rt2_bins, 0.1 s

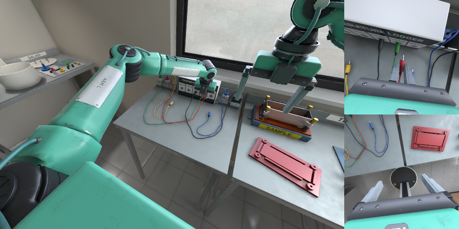R 499 -46 1206, 0 0 -100, 0 -100 0, 110. L 807 173 957, 33 1 -94, 4 -100 1, 13. Camera 130 38 1429, 64 34 -69, 47 -89 0

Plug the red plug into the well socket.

0 128 128 128 128 128 128 0 133 122 124 128 129 127 254
